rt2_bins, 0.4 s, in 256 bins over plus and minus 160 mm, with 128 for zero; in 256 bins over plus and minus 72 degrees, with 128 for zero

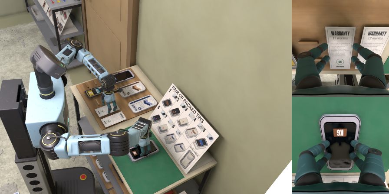R 499 -81 27, 0 0 -100, -32 95 0, 49, tips 19 -33 130, 19 32 131, -19 32 131, -19 -33 131. L 351 249 38, 0 0 -100, 34 -94 0, 58, tips 19 37 132, 19 -37 131, -19 -37 132, -19 38 131. Base. Camera 247 -1001 1474, 18 66 -73, 98 -18 7

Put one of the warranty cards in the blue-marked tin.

0 128 128 126 128 128 128 176 128 128 128 128 128 128 128 128 128 128 128 128 127 128 125 128 128 128 122 128 128 128 128 128 128 128 128 128 128 128 128 128 128 128
